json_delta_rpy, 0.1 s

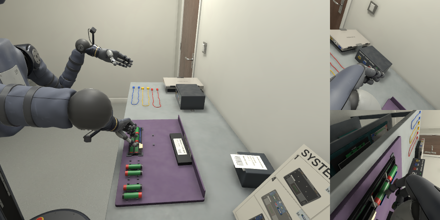R 507 32 47, 71 -17 -68, 12 99 -12, 49, tips 15 3 124, 14 90 126, 7 43 74, -10 41 66, -21 39 59. L 481 340 328, 60 -69 -41, -73 -68 7, 96, tips 15 12 123, 21 -106 124, 4 -106 125, -13 -107 122, -28 -104 102. Camera 459 -713 566, 22 87 -44, 97 -22 4

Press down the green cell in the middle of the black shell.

{"right": {"position": {"x": -0.3, "y": -4.0, "z": 10.3}, "rotation": {"roll": 0.1, "pitch": -1.5, "yaw": 1.5}, "grip": 0.54}}
